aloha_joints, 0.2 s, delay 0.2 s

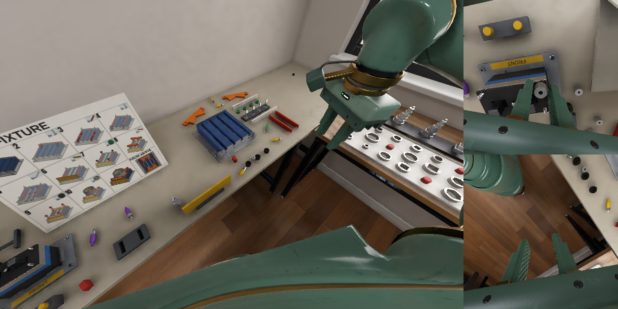R joints 90 71 -59 136 -126 140 -74, 308 -290 297, 0 -1 -100, 100 -3 0, 34. L joints 71 112 -93 118 107 -75 29, 226 540 100, -1 0 -100, -3 100 0, 23. Torso joints 373. Base. Camera 126 -18 552, 59 -15 -80, -25 -97 0
[1.243, 1.961, -1.625, 2.062, 1.871, -1.307, 0.507, 0.21, 1.565, 1.240, -1.036, 2.381, -2.205, 2.435, -1.297, 0.31, 0.373, 0.000, 0.000, 0.000]

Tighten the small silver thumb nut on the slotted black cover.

[1.216, 1.957, -1.611, 2.060, 1.871, -1.297, 0.994, 0.21, 1.559, 1.240, -1.037, 2.383, -2.205, 2.430, -1.294, 0.31, 0.375, 0.000, 0.000, -0.001]
